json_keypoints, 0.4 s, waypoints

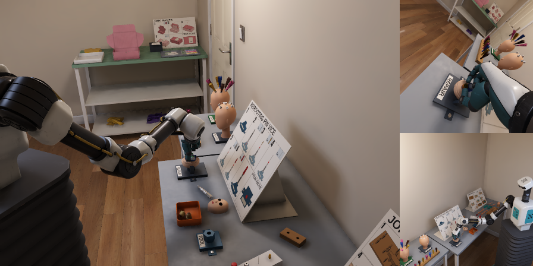R 622 -229 66, 6 3 -100, 81 58 6, 7, tips 19 32 105, 18 64 108, 6 44 69, -10 41 62, -21 40 56. Base. Camera -492 -878 778, 80 42 -42, 45 -89 -4
{"arm": {"points": [615.8, -233.3, 185.3, 611.4, -237.3, 64.7, 633.5, -221.4, 66.5], "thumb": [18.8, 31.6, 105.4], "index": [18.2, 63.5, 107.5], "middle": [6.3, 44.4, 69.3], "ring": [-9.7, 41.3, 62.2], "little": [-21.0, 40.3, 56.3]}, "base": [0.0, 0.0, 0.000]}

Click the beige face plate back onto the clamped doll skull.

{"arm": {"points": [615.2, -231.7, 193.6, 610.4, -237.9, 73.0, 633.9, -220.9, 74.7], "thumb": [17.7, 30.1, 106.0], "index": [17.5, 63.2, 107.4], "middle": [6.3, 43.4, 74.2], "ring": [-9.6, 40.1, 65.7], "little": [-21.0, 39.3, 59.3]}, "base": [0.2, 0.0, 0.000]}
